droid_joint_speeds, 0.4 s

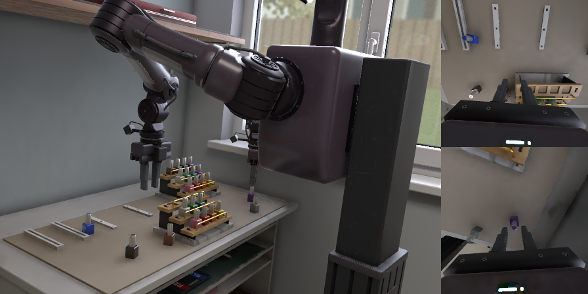R joints 108 60 -128 98 -67 6 -86, 469 -356 88, 0 0 -100, 52 -86 0, 29. L joints 114 29 -124 104 -63 15 -13, 472 129 143, 0 -1 -100, 7 -100 1, 29. Torso joints 745. Base. Camera -401 857 470, 64 -75 -18, -74 -66 9

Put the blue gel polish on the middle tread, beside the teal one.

[0.01, 0.00, 0.00, 0.00, -0.01, 0.00, 0.00, 0.73, -0.13, 0.35, -0.02, -0.41, -0.15, -0.01, -0.87, 0.74, -0.005, 0.000, 0.000, 0.000]
